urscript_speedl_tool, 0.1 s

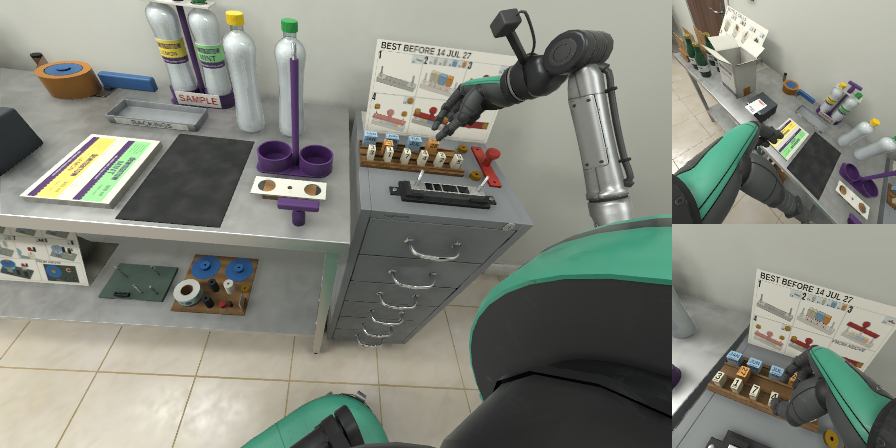R 244 262 495, -42 91 -4, 6 7 100, 14, tips 15 27 124, 15 67 125, 6 44 75, -10 40 67, -21 39 60. L -354 30 177, 57 68 46, 78 -27 -57, 96, tips 15 12 123, 21 -106 124, 4 -106 125, -13 -107 122, -28 -104 102. Base. Head -31 40. Camera 1221, 8 76 64, 99 -10 0

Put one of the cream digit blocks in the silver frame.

speedl(in_tool([-0.020, -0.001, 0.062, -0.18, 0.32, -0.15]), a=5) # right
rq_move(218) # right
set_thumb([0.000, 0.000, 0.000]) # right
set_index([0.000, 0.000, 0.000]) # right
set_middle([0.000, 0.000, 0.000]) # right
set_ring([0.000, 0.000, 0.000]) # right
set_little([0.000, 0.000, 0.000]) # right
speedl(in_tool([0.000, 0.000, 0.000, 0.00, 0.00, 0.00]), a=5) # left
rq_move(0) # left
set_thumb([0.000, 0.000, 0.000]) # left
set_index([0.000, 0.000, 0.000]) # left
set_middle([0.000, 0.000, 0.000]) # left
set_ring([0.000, 0.000, 0.000]) # left
set_little([0.000, 0.000, 0.000]) # left
set_base([0.000, 0.000, 0.00])
set_head([0.00, 0.00])
